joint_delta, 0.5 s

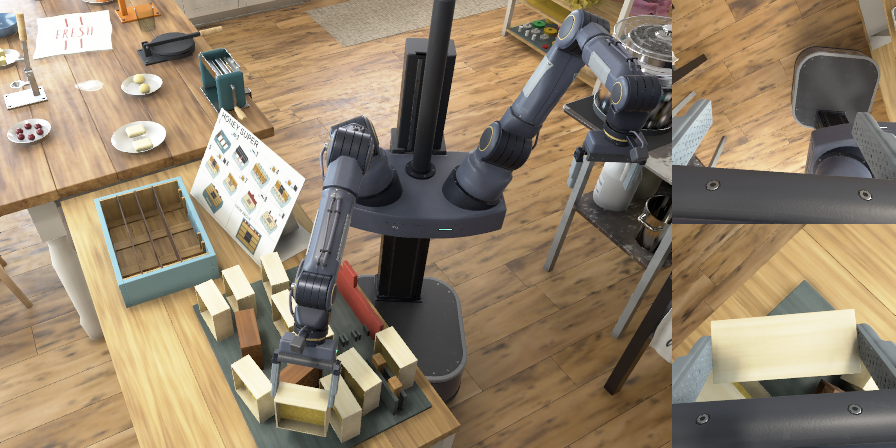R joints -10 59 -34 57 12 33 -4, 746 -290 186, 53 -9 -84, -16 -99 0, 107. L joints 0 -2 0 84 -20 97 -2, 363 330 455, 0 0 -100, 0 -100 0, 110. Torso joints 573. Base. Camera 1408 -217 1314, -72 -1 -70, -4 100 2

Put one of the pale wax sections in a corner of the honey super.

R483372472603478522496491
